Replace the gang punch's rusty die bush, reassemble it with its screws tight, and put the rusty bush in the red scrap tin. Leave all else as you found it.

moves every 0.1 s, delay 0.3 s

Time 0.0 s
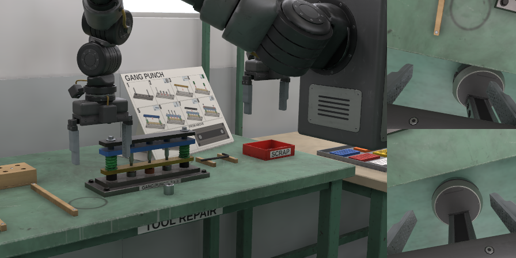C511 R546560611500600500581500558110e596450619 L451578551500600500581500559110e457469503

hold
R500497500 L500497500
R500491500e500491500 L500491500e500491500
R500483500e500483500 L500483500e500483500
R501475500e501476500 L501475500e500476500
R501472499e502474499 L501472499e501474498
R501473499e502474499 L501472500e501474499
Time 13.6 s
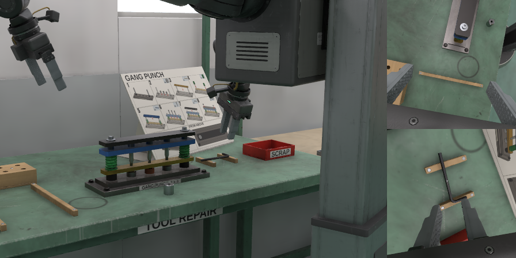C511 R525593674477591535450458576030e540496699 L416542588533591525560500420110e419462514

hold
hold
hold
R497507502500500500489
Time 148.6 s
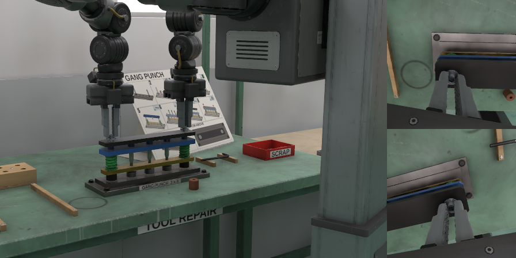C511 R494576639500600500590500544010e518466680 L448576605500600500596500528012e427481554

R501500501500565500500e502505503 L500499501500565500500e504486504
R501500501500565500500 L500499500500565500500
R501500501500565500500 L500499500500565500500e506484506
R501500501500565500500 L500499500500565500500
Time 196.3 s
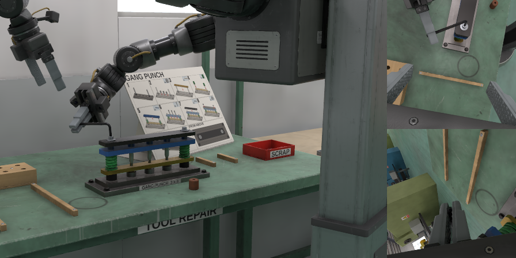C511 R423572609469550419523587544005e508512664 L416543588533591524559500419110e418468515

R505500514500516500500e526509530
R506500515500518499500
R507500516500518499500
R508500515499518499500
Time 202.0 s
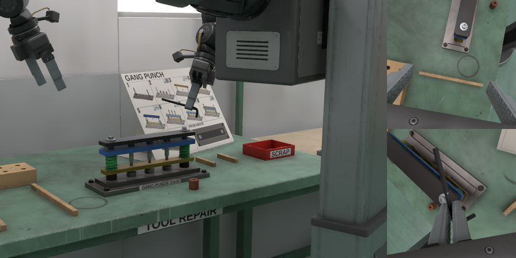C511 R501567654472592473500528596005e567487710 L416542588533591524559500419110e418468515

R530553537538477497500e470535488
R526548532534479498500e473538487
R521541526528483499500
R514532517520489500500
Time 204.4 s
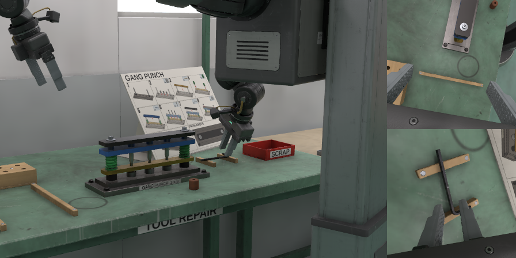C511 R524598676472587541452450572023e545505700 L416542588533591524559500419110e418468515

R496482465494500495518e442462458
R493493447492499493500e443479449
R490497433489499492503e450487449
R488501425488499491500
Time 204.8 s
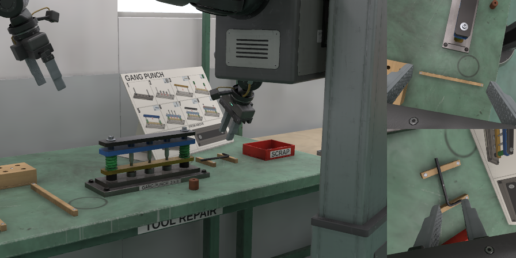C511 R524587669474589537451455574041e524488688 L416543588533591524559500419110e418468515

R487502426487498491500
R480500430487498491500
R474501432487498491500
R465501436487498491500
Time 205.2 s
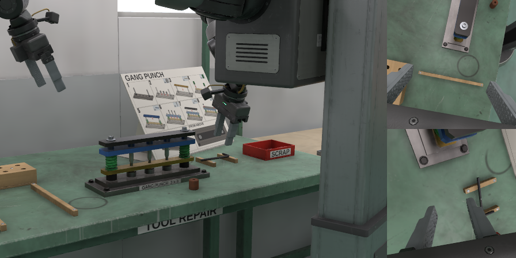C511 R519586642484596524445471579044e507484669 L416543588533591524559500419110e418468515

R460502440487499492500e491502485
R465509452489499493500
R474517465492499495500
R487523482
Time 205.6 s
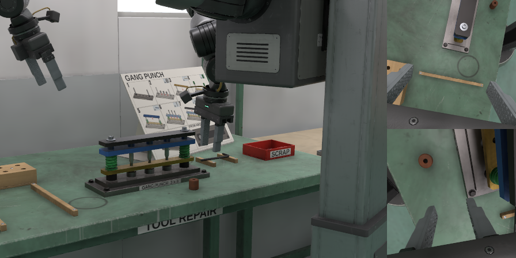C511 R507587616495600507442491581044e502484661 L416542588533591524559500419110e418468515

R495522494
R500515500
hold
hold
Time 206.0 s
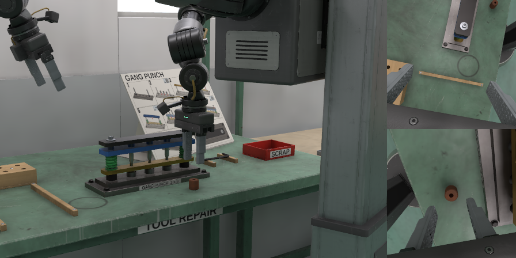C511 R500594607500600500441500580044e501492658 L416543588533591524559500419110e418468515

hold
R500507500
R500514501499500500500
R501519501
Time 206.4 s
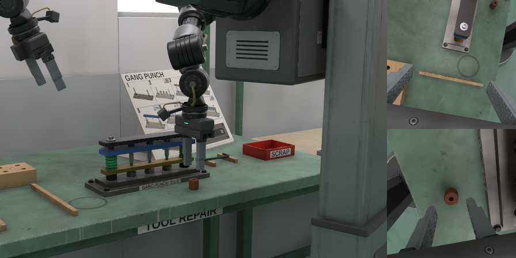C511 R501596607500600500441500580044e501493658 L416542588533591524559500419110e418468515

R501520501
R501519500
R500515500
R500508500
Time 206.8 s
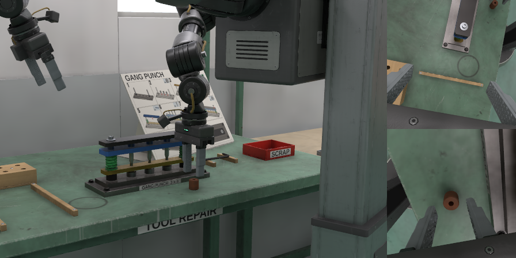C511 R501603607500600499441501580044e502499658 L416542588533591524559500419110e418468515

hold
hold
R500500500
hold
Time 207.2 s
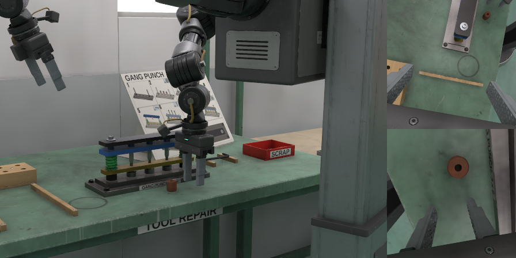C511 R501607607500600499441500580044e503503658 L416542588533591524559500419110e418468515

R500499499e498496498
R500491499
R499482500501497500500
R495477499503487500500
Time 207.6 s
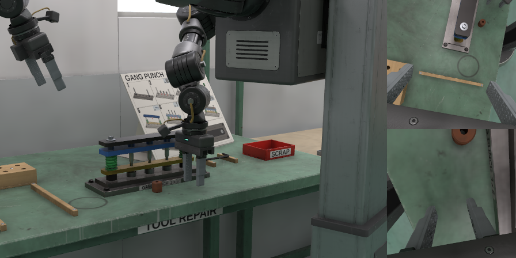C511 R501607607500600499441500580044e502503658 L416543588533591524559500419110e418468515

R489479497505474499500
R483486496507459499500e489488477
R478493495509448499500e490499476
R476497494510443499500e490502473
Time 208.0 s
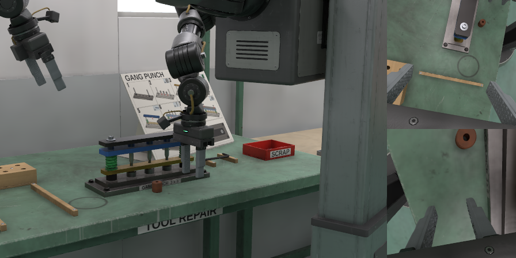C511 R499599607500600503428498569044e500495655 L416542588533591524559500419110e418468515

R474498495511442499500e489496468
R474497494511442499500e492499475
R475497494510443499500e494498479
R479498494508451499500e496498484
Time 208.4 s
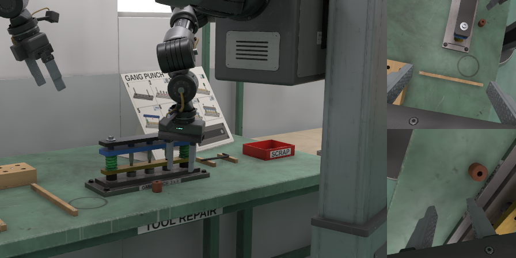C511 R489597604495599514400495502044e496494644 L416542588533591524559500419110e418468515

R482498495507461500500e498503492
R490498497504477500500e500505498
R496500499e501506502
hold
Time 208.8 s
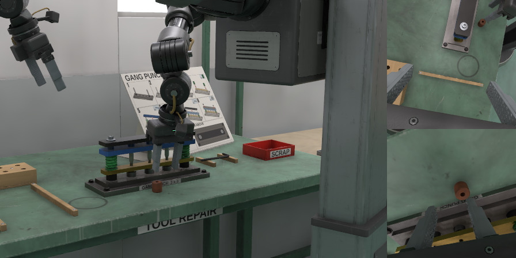C511 R481596602485597519421500439044e494493638 L416542588533591524559500419110e418468515

hold
hold
R498507499
R495514499500500501500
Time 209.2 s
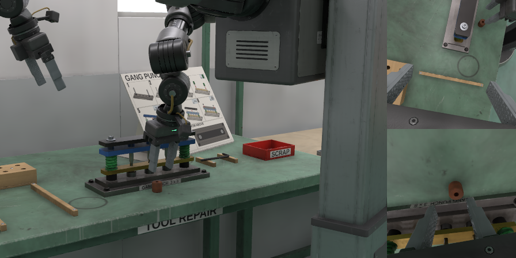C511 R479596602483597519426500432044e494495638 L416542588533591524559500419110e418468515

R493519498
R494520498e502519497
R496519499e504523500
R499516500e505523503
R500509501
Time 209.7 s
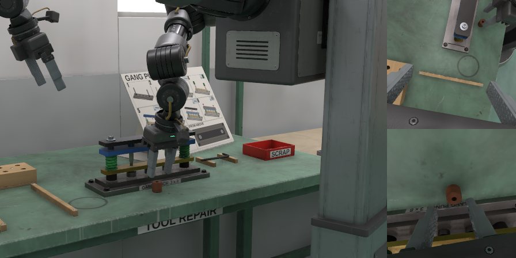C511 R477601601483597519426500432044e495500637 L416543588533591524559500419110e418468515

hold
hold
hold
R500500500500500500460
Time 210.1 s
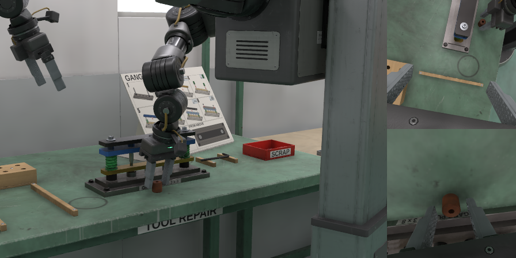C511 R477607601483597519426500432044e496506638 L416543588533591524559500419110e418468515

R500500500500500500460
R501500500500500500460
R501500500500500500471
hold
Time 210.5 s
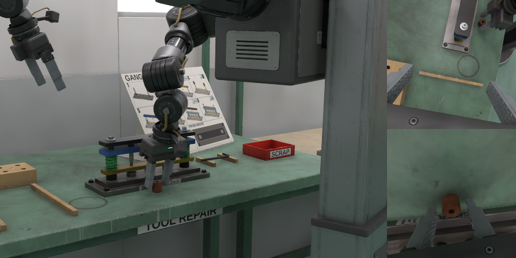C511 R477607601482597519426500432028e496506638 L416542588533591524559500419110e418468515

hold
R500494500
R500484500
R500471500
R500461500e496469502
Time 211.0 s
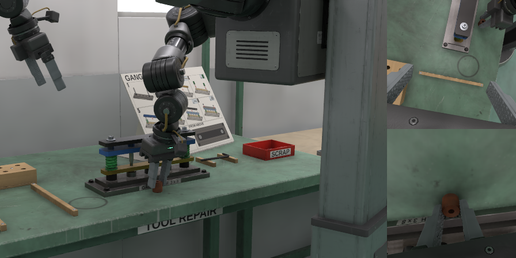C511 R477606601482597519426500432025e496506638 L416543588533591524559500419110e418468515

R500456500e495457498
R500455500e495451497
R500454499e498451496
R500454500e501450495
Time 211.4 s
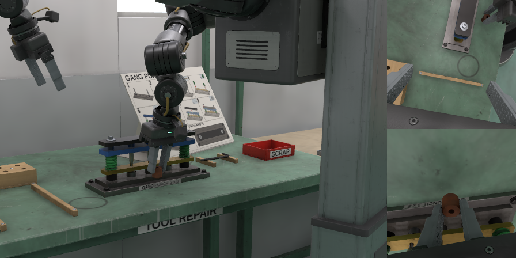C511 R477593601482597519426500432025e494494639 L416542588533591524559500419110e418468515

R501455501e504452499
R502460504500501500500e506459502
R503463508e509459503
R504468514500502500500e511461507
